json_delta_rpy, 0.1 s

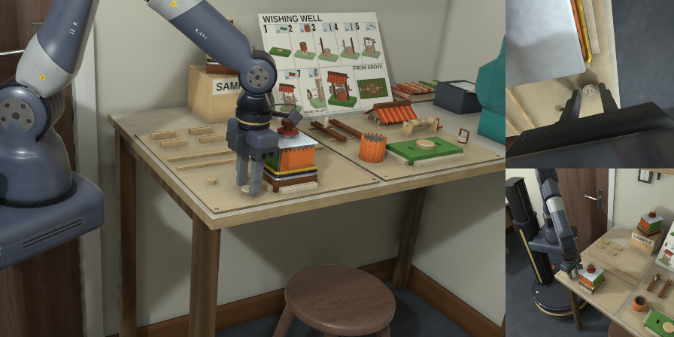R 317 -331 23, 0 1 -100, -32 -95 -1, 35. Base. Camera -542 -953 507, 75 53 -39, 60 -79 7

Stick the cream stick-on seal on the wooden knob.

{"arm": {"position": {"x": 0.2, "y": -0.1, "z": 0.5}, "grip": 0.14}}
